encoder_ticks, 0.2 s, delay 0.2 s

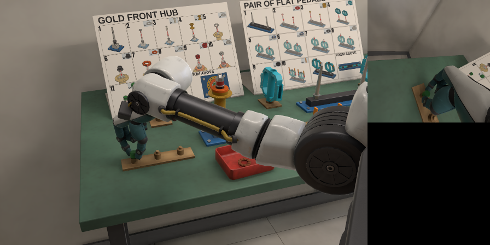R joints 25 0 76 -4 -64 7, 584 -237 27, 0 0 -100, 99 -10 0, 3, tips 15 34 124, 16 59 125, 7 44 70, -9 40 62, -21 39 56. Torso joints 457. Base. Camera 164 245 458, 44 -75 -50, -87 -49 -4
2327,2043,2911,1998,1324,2124,3,15,34,124,16,59,125,7,44,70,-9,40,62,-21,39,56,457,0,0,2048

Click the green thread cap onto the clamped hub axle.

2337,2039,2967,1985,1257,2126,0,16,46,120,17,48,121,7,44,66,-10,40,58,-20,39,53,457,0,0,2048
